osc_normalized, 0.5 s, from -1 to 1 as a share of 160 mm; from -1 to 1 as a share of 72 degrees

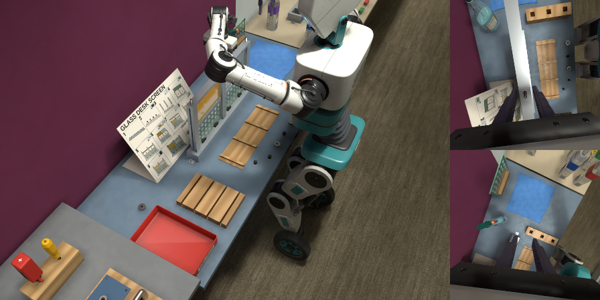R 440 -291 1118, 0 0 -100, -97 -25 0, 39. L 465 85 1042, 0 -1 -100, -100 0 0, 42. Base. Camera -197 1227 2108, 31 -56 -77, -87 -48 -1

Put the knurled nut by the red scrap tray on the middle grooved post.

[0.000, 0.000, 0.000, 0.000, 0.000, 0.000, 0.39, 0.016, 0.071, 0.344, 0.004, -0.002, 0.000, 0.35, 0.000, 0.000, 0.000]
